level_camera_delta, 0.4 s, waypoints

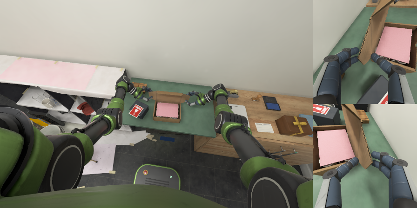R 241 820 540, -64 60 49, 40 -28 87, 29, tips 0 -23 145, 12 23 146, -12 22 146. L -47 818 575, 73 60 33, 22 25 -94, 27, tips 0 23 146, 12 -22 147, -12 -21 146. Base. Camera 984, 0 86 51, 100 0 0

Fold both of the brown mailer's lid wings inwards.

R499501500500500500498t500500501i500499501m500500500 L501501500500500500501t500500500i500500500m500500500 B500500500
